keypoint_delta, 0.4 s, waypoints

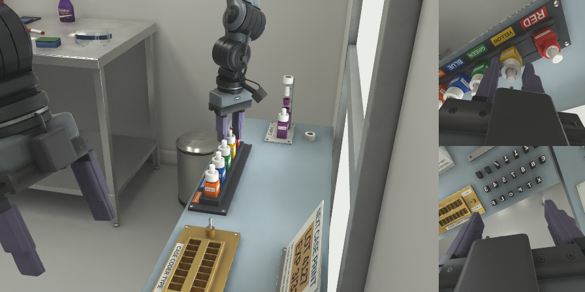R -160 314 398, 30 94 -17, -49 0 -87, 94. L 29 507 1034, 0 100 0, 80 0 60, 36. Base. Camera 586, 0 46 89, 100 -1 0

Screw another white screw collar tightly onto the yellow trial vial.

R500500500 L500500500459500522540500478 B500500500
